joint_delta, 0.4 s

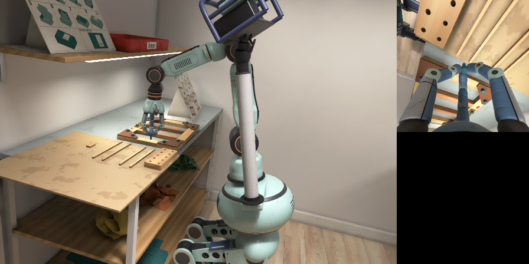R joints -13 -7 113 -3 61 15, 365 80 90, -1 1 -100, 100 -1 -1, 11, tips 0 -12 147, 15 9 146, -10 6 146. Torso joints 69. Base. Camera -142 1296 534, 23 -92 -31, -95 -27 12

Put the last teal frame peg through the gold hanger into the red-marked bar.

R639560420528513426489t500503498i498497499m502497498 B500500500
